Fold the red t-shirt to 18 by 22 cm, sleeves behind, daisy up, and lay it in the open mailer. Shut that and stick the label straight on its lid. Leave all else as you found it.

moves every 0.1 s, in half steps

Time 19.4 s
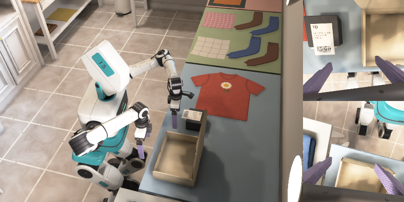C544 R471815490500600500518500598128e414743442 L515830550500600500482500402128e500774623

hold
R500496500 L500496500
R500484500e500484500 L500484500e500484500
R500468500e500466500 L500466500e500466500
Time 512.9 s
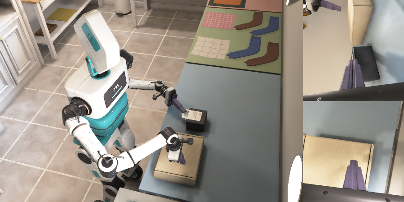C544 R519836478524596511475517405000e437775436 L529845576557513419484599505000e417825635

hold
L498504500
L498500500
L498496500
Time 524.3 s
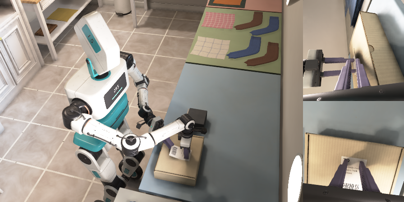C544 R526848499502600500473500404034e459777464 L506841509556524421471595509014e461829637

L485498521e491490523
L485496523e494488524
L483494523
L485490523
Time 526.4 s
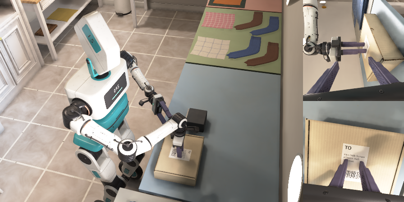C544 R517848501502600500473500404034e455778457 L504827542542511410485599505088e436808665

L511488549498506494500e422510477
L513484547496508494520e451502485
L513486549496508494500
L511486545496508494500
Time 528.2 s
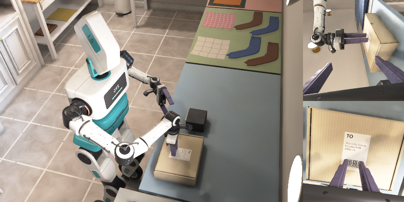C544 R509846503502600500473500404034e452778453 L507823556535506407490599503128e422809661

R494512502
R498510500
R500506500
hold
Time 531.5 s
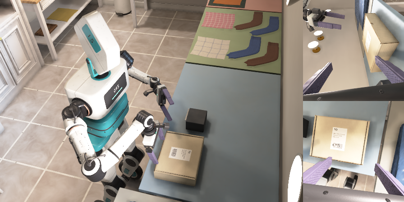C544 R489812480520598508474513404128e424766426 L507823556535506406490599503128e422809661

R476480471502500498500
R491494491
hold
hold
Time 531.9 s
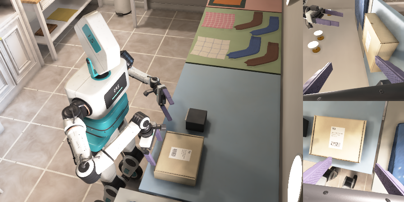C544 R487810478520597509475514404128e419766424 L508823556535506407490599503128e422809661

hold
hold
hold
hold
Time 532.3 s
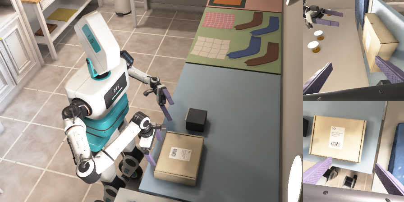C544 R487810478520598509474514404128e419765424 L507823556535506407490599503128e422809661

hold
hold
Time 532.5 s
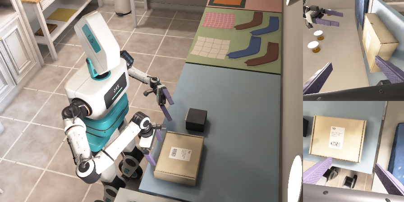C544 R487810478520598509474514404128e419765424 L507823556535506407490599503128e422809661

hold
hold
hold
hold
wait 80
done
